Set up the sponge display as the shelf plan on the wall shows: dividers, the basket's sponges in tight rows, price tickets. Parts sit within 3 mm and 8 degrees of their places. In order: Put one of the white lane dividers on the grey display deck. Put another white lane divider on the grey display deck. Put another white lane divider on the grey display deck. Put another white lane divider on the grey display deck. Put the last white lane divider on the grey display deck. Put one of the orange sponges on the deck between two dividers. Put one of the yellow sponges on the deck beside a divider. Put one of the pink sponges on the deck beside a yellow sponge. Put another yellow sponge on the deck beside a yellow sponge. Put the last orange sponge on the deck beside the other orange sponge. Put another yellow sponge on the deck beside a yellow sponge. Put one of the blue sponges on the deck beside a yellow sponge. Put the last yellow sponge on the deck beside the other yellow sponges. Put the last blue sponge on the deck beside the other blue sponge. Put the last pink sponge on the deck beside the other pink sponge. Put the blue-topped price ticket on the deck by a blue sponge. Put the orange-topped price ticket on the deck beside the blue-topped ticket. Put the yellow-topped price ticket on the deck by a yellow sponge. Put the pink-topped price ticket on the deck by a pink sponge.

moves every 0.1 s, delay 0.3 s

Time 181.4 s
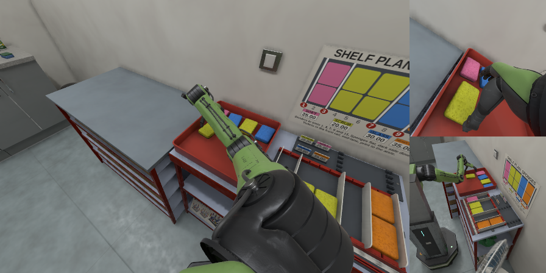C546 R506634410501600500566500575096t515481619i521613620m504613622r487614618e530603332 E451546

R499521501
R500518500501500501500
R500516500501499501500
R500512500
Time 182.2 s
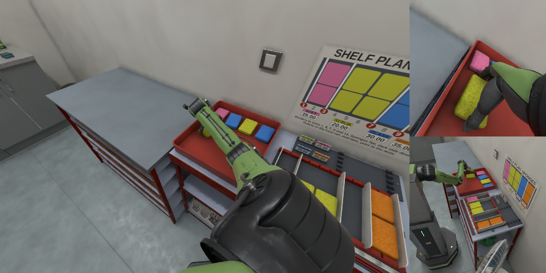C546 R504648412497600502564501576096t515481619i521613620m504613622r487614618e530608329 E451546

Rt500505503m500494503r500494503
Rt500505503i500494503r500494503
Rt500505502i500495502m500496502r500494502
Rt500505502i500498501m500499500r500494501
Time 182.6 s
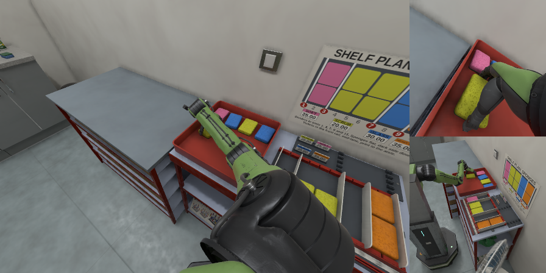C546 R504649412496600502564501577096t515481620i521612621m504612622r487613618e530608329 E451546

Rt500507502i500498501m500499500
hold
R500497499i500497501r500498500
R500492499t500507502i500496501m500497501r500496500
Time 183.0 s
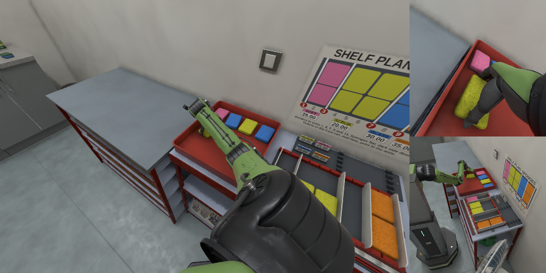C546 R504648412496600502564501577096t515486622i521607624m504607625r487605622e530608329 E451546

R500482500499500499500i500496501
R499473501499501499500
R499464501499501498500i500497501m500497500r500496500
R499461500
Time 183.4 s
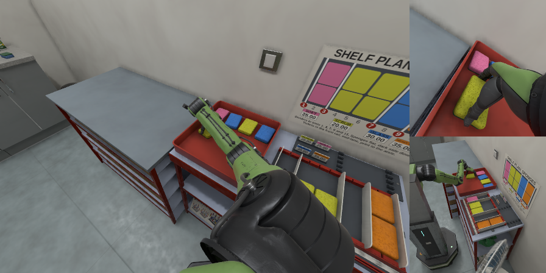C546 R504646412497600502565500576096t515490623i521604625m504606625r487602621e530608329 E451546

R500466500i500498501r500496500
R500476499499500499500t500502501
R500487499
R500495500
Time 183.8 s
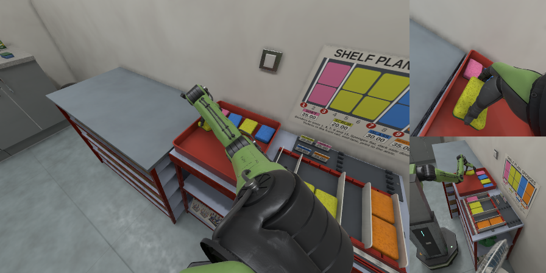C546 R504633412499600501565500576096t515492624i521602625m504603625r487600621e529603332 E451546

hold
hold
hold
B494500496
B485500490
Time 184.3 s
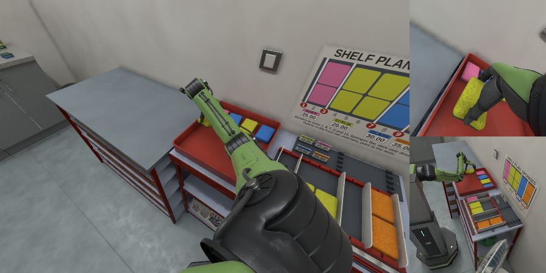C546 R504627412500600500565500576096t516491624i521602625m504603625r487599621e529601334 E451546

B473500483
Rt499502500 B463501475
R503498498 B453501468
B445502464
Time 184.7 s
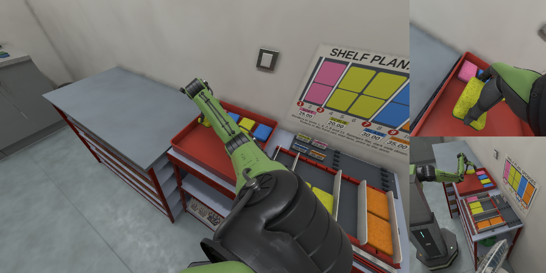C546 R504627411500600500565500576096t516491624i521602625m504603625r487599621e528601334 E451546

B438502462
Rt500503501 B434503459
Rr500498501 B432503457
B431503457
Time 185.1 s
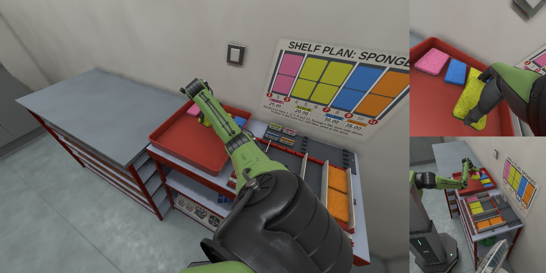C546 R504627412500600500565500576096t515490623i521602625m504603625r487599621e525601336 E451546

B432503459
B435503460
B441502463
B447502469
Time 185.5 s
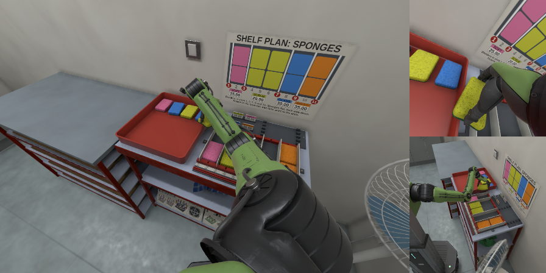C546 R504627412500600500565500576096t515490624i521602625m504603625r487599622e524601337 E451546

B456501474
B466501479
B476501485
R498501501 B487500492
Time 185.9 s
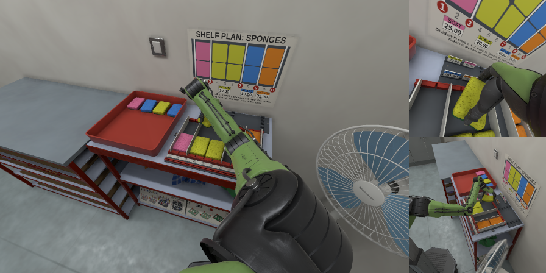C546 R504627412499600500565500576096t515490624i521602625m504603625r487598622e528601334 E451546

hold
hold
hold
hold
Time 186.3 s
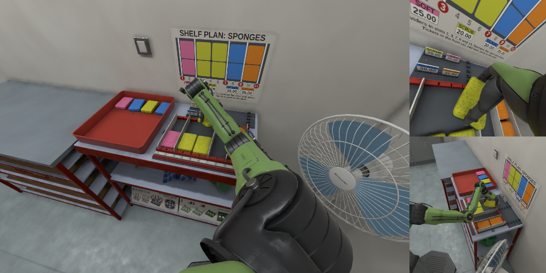C546 R504627412499600500565500576096t515490624i521602625m504603625r487598622e528601335 E451546

hold
hold
R499500500
hold
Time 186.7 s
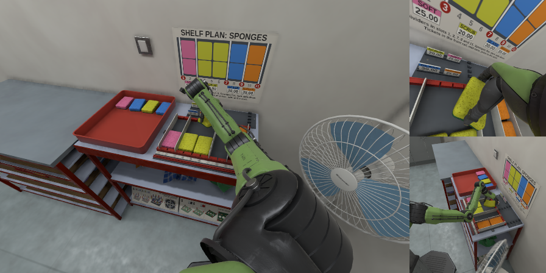C546 R504627412500600500565500576096t515490624i521602625m504603625r487598622e529601334 E451546

hold
hold
R495499501500497500500
R490497503499493500500
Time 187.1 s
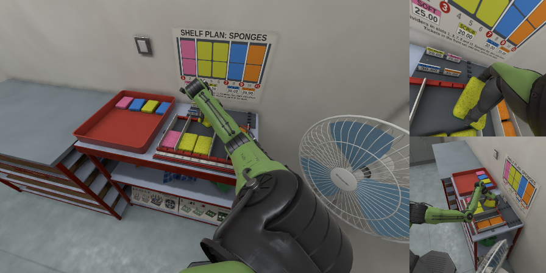C546 R504627412500600500565500576096t515490624i521602625m504603625r487598622e529601334 E451546

R482496505499488500500
R476496506499484499500
R471497506498482499500
R470499505498482499500
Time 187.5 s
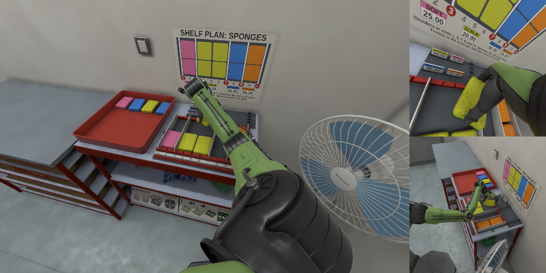C546 R501626413500600499560501580096t515490624i521602625m504603625r487598622e528601334 E451546

R470504504498482499500
R473509503498484498500
R480513501499488499500
R487516500499492499500
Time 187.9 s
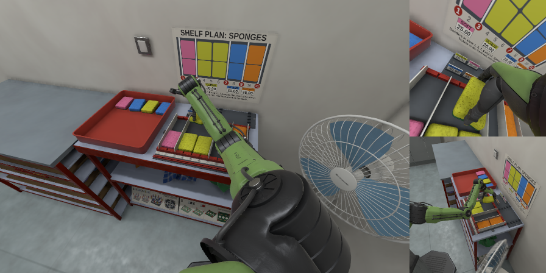C546 R490625415502600497538502593096t515490624i521602625m504603625r487598622e521600335 E451546

R495519500
R498520500
R500522500501500501500
R500523500
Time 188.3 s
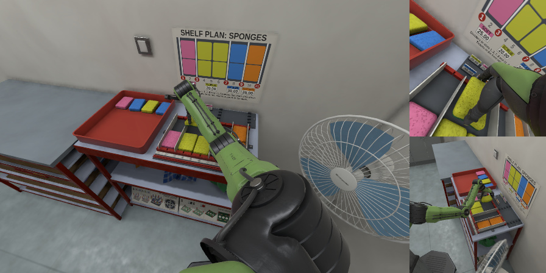C546 R483630415504600495523504597096t515490624i521602625m504603625r487598622e516601334 E451546

R500522499
R500519499500500501500
R500514500
R501508500
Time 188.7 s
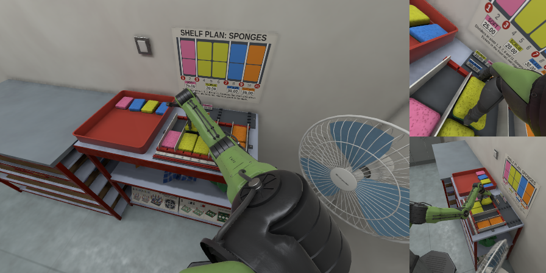C546 R482641415504600495522504598096t515490624i521602625m504603625r487598622e516604332 E451546

R500504500t499500500i500502499m500502499r500502499
Rt500494498i500507497m500507498r500510498
Rt500491496i500512495m500510497r500514496
Rt500492496i501514494m500510497r500512497
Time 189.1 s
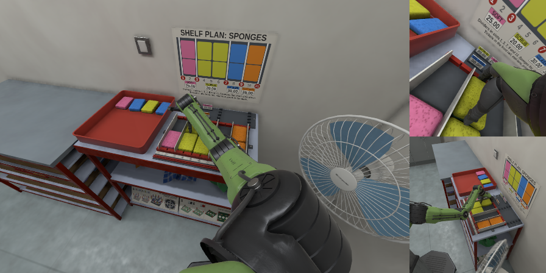C546 R483646415503600495522504598096t515490624i521602625m504603625r487599622e516606331 E451546

Rt500495496i501512493
Rt500498498i501506496
Ri500503498
R500498500t502498499i500502497m500502498r501502498
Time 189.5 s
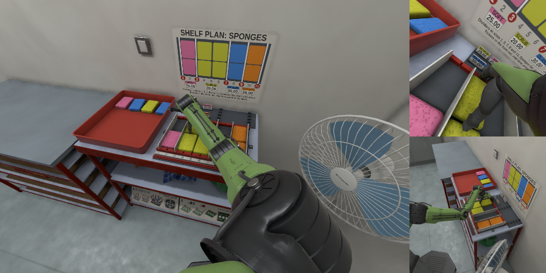C546 R483646415503600495522504598096t515482620i521610622m504612622r487612618e516606331 E451546

R500495500i500503497
R500489499t499499499
R499481495500500499500i500501499
R498474491
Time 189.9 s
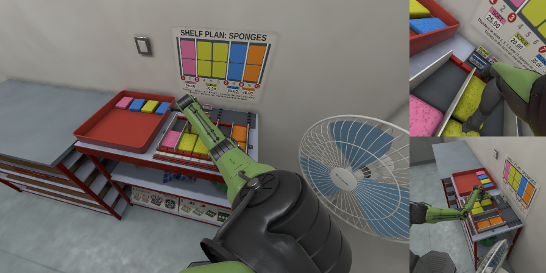C546 R483646415503600495522504598096t516479618i521614620m504615620r488615617e516606331 E451546

R498474489500500499500
R498478489
R498487493499500499500
R499494497
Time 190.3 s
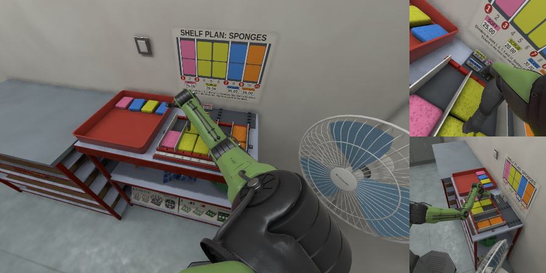C546 R482637413504600496522503597096t515479617i521615619m504616620r488616616e517605331 E451546

hold
hold
hold
B503500501
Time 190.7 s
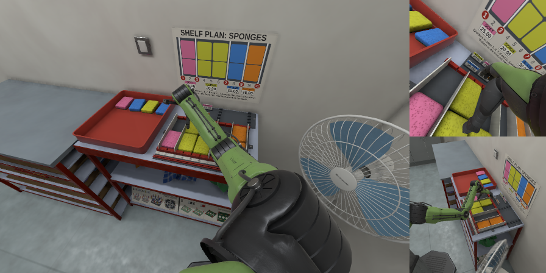C546 R482633410505600495522504597096t515479617i521615619m504616620r488616616e517605332 E451546

B512500502
B525500504
B539500507
B550501510
B558501511
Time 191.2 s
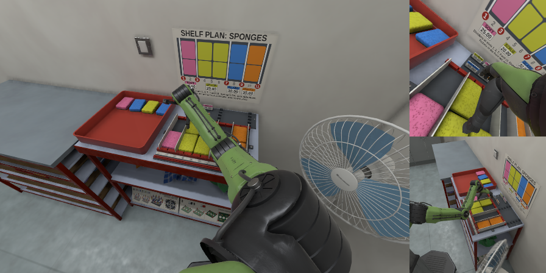C546 R481632411505600495522504597096t515479617i521615619m504616620r488616616e516605333 E451546

B563501510
B565501510
B564501511
B560501509
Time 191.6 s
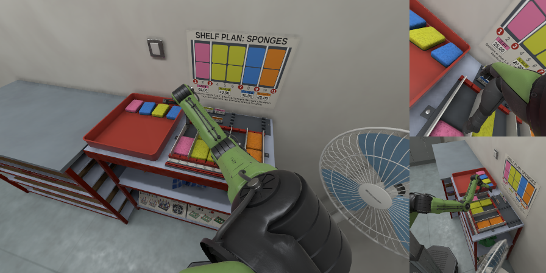C546 R481633410505600495522504597096t515479617i521615619m504616620r488616616e517605332 E451546

B552500508
B542500506
B530500505
B517500503
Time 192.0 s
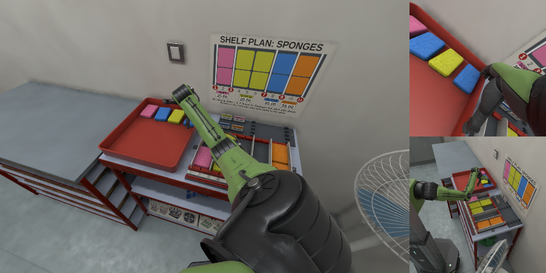C546 R482633410505600495522504597096t515479617i521615619m504616620r488616616e517605331 E451546

hold
hold
hold
hold
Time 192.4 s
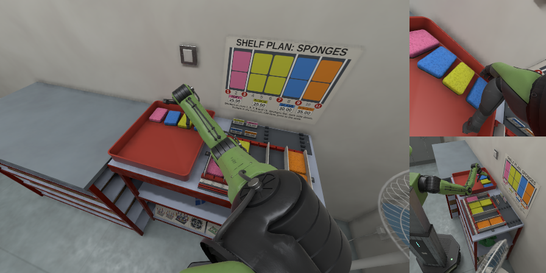C546 R482633410505600495522504597096t515479617i521615619m504616620r488616616e518605331 E451546

hold
R499500500
hold
hold
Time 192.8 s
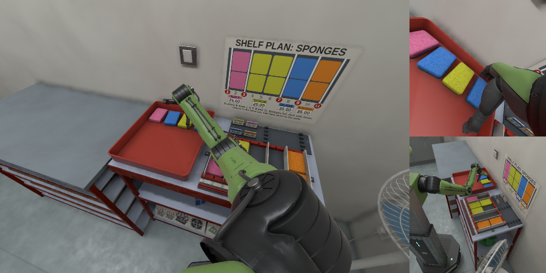C546 R482632411505600495522504597096t515479617i521615619m504616620r488616616e517605332 E451546

hold
hold
R508494506502502500500t500500501r500498502
R518488513504504499500t500503502i500498501m500499501
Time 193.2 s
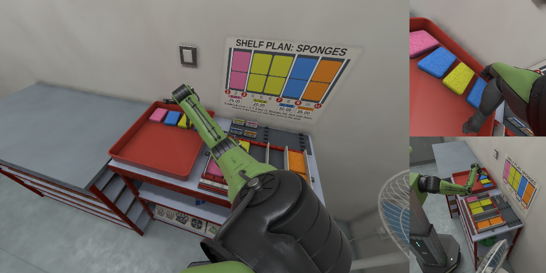C546 R482632410505600495522504597096t515479617i521615619m504616620r488616616e517605332 E451546

R529491518505506499500t500500501i500499500m500500501
R535498519504507498500t500503501i500499501m500499500
R529507515503506498500t501500500i500499501m500498501
R518511509
